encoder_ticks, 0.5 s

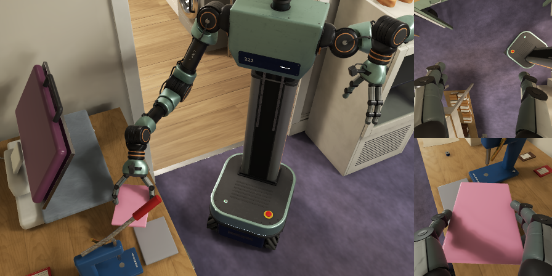R joints 15 20 84 36 -53 62, 661 -320 111, 72 20 -67, 33 -94 8, 110, tips 0 -65 145, 12 56 148, -12 67 145. L joints 34 114 137 -58 84 -105, 328 323 487, 25 -6 -97, -82 -54 -18, 126, tips 0 75 145, 12 -74 147, -12 -74 147. Torso joints 741. Camera 1323 196 1301, -64 -23 -73, -35 94 1
2217,2273,3002,2456,1443,2754,110,0,-65,145,12,56,148,-12,67,145,2433,3342,3612,1392,3006,857,126,0,75,145,12,-74,147,-12,-74,147,741

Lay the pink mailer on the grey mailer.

2396,2162,2657,2605,1472,2352,91,0,-54,147,12,53,148,-12,51,148,2434,3342,3613,1393,3006,857,126,0,75,145,12,-74,147,-12,-74,147,741
